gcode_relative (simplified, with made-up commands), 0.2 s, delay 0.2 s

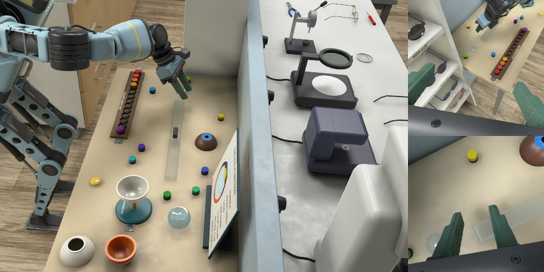R 629 -228 934, 52 -13 -84, -26 -97 -1, 36. L 411 140 1201, 46 -67 -58, -89 -38 -27, 110. Base. Camera 636 -1373 1781, 4 74 -67, 100 1 7

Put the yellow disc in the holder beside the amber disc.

T1 G91 G1 X27.0 Y-13.2 Z-1.4 A-0.2 B-0.4 C7.9 S36.4
